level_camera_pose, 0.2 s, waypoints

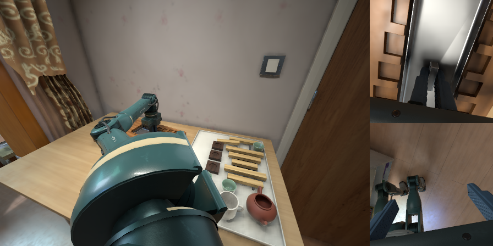R 387 153 -341, 0 100 0, 26 0 -96, 110. L -177 439 663, 0 100 0, 47 0 88, 12. Base. Head 75 29. Camera 1268, 0 48 88, 100 0 0
R597538165500600500526500404110 L456610416500600500547500588012 B500500500 E500500

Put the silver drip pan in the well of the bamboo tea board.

L456611416500600501547500588000 E499500
